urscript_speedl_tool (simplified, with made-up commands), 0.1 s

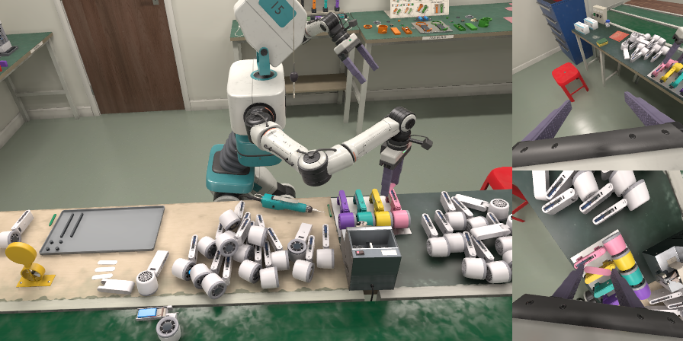R 392 884 1021, 0 100 0, -64 0 -77, 65. L 412 707 1519, 59 71 -39, -55 0 -84, 128. Base. Camera 1752, -4 61 79, 100 6 0

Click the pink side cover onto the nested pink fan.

right: speedl(in_tool([-0.001, -0.011, 0.001, 0.00, 0.00, -0.13]), a=5)
right: rq_move(135)
left: speedl(in_tool([0.000, 0.000, 0.000, 0.00, 0.00, 0.00]), a=5)
left: rq_move(0)
set_base([0.000, 0.000, 0.00])
